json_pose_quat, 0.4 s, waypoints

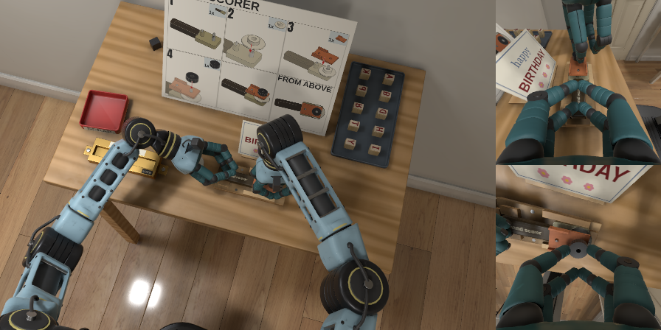R 536 -21 865, -13 -4 -99, 34 -94 0, 21, tips 18 -18 131, 19 19 131, -19 6 127, -19 -6 127. L 541 91 855, 9 -88 -47, -100 -10 -1, 0, tips 19 6 130, 19 -8 130, -19 -6 130, -19 7 130. Base. Camera 177 -91 1964, 33 12 -94, 35 -94 0
{"right": {"position": [0.536, -0.021, 0.865], "rotation": [0.011, 0.983, 0.171, -0.067], "gripper": 0.021, "thumb": [0.018, -0.018, 0.131], "index": [0.019, 0.019, 0.131], "middle": [-0.019, 0.006, 0.127], "ring": [-0.019, -0.006, 0.127]}, "left": {"position": [0.541, 0.091, 0.855], "rotation": [0.342, 0.635, -0.577, 0.383], "gripper": 0.000, "thumb": [0.019, 0.006, 0.130], "index": [0.019, -0.008, 0.130], "middle": [-0.019, -0.006, 0.130], "ring": [-0.019, 0.007, 0.130]}, "base": [0.000, 0.000, 0.000]}

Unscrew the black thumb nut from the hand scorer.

{"right": {"position": [0.550, -0.034, 0.865], "rotation": [0.048, 0.744, 0.664, -0.051], "gripper": 0.007, "thumb": [0.018, -0.004, 0.126], "index": [0.019, -0.002, 0.123], "middle": [-0.019, -0.001, 0.124], "ring": [-0.019, 0.001, 0.123]}, "left": {"position": [0.541, 0.091, 0.851], "rotation": [0.342, 0.636, -0.578, 0.381], "thumb": [0.019, 0.004, 0.130], "index": [0.019, -0.004, 0.129], "middle": [-0.019, -0.003, 0.129], "ring": [-0.019, 0.005, 0.129]}}
